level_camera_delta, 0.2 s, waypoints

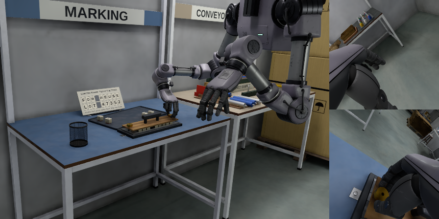R 56 446 1575, -2 100 0, 60 1 -80, 25, tips 15 27 124, 22 68 125, 5 67 125, -11 40 66, -27 38 60. L 166 240 891, 0 100 -1, 77 1 64, 96, tips 15 12 123, 26 -105 124, 5 -106 125, -16 -106 122, -40 -102 103. Base. Camera 501, 1 26 97, 100 -5 0

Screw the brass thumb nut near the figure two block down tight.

R500500500501484498496t500501500i500497500m500501500r500501501l500500500 L500500500500502499500t500500500m500500500 B500500500
